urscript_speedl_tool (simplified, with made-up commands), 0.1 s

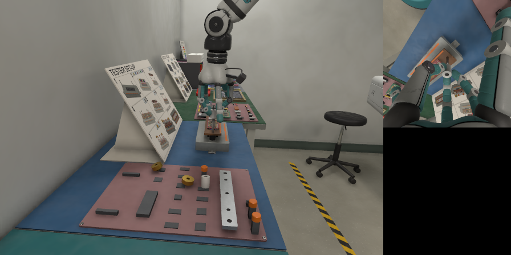R 74 196 744, -1 100 6, -97 -2 26, 15, tips 0 -15 147, 112 -36 130, 9 12 147, -10 13 148, -113 -37 129. Camera 322, 1 32 95, 100 -2 0

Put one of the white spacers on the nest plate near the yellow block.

speedl(in_tool([0.005, -0.002, 0.032, 0.00, 0.00, 0.00]), a=5)
rq_move(254)
set_thumb([0.000, 0.000, 0.000])
set_index([0.000, 0.000, 0.000])
set_middle([0.000, 0.000, 0.000])
set_ring([0.000, 0.000, 0.000])
set_little([0.000, 0.000, 0.000])
